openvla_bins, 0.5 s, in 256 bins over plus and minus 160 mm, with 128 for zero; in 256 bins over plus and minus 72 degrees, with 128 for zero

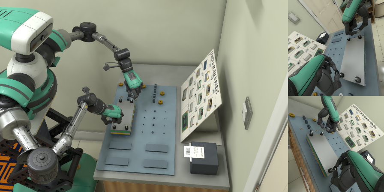R -142 126 1370, 1 75 66, 91 -28 30, 5, tips 17 32 107, 18 60 108, 7 44 67, -10 41 60, -21 40 55. L -61 4 1508, 1 76 65, -56 -54 63, 5, tips 18 -32 107, 19 -60 108, 6 -44 68, -10 -42 60, -21 -40 55. Base. Camera 1080, -2 -75 -66

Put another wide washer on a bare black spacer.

129 140 138 128 128 128 3 128 128 128 128 128 128 128 128 128 128 128 128 128 128 128 129 140 139 128 128 128 2 128 128 128 128 128 128 128 128 128 128 128 128 128 128 128 128 128 128
